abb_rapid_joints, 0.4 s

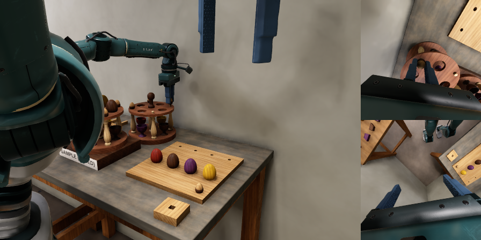R joints 6 134 27 110 -37 98 -146, 297 -291 456, 0 0 -100, 0 100 0, 110. L joints 97 49 -110 43 -76 83 -57, 562 505 160, 0 0 -100, -77 -64 0, 20. Torso joints 456. Base. Camera 67 -613 492, 41 85 -33, 90 -44 -1
T_ROB_R: MoveAbsJ [5.7,134.3,27.1,110.5,-36.5,98.2,-146.3], vmax, fine, tool0;
T_ROB_R: g_MoveTo 110.0;
T_ROB_L: MoveAbsJ [96.6,48.6,-110.2,43.3,-76.1,82.9,-57.0], vmax, fine, tool0;
T_ROB_L: g_MoveTo 19.8;
Set_torso [456.2];
Set_base [0.0,0.0,0.0];

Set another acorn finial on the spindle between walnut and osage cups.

T_ROB_L: MoveAbsJ [95.0,48.3,-110.0,42.9,-75.9,81.5,-57.0], vmax, fine, tool0;
T_ROB_L: g_MoveTo 9.8;
Set_base [-0.1,0.1,0.0];
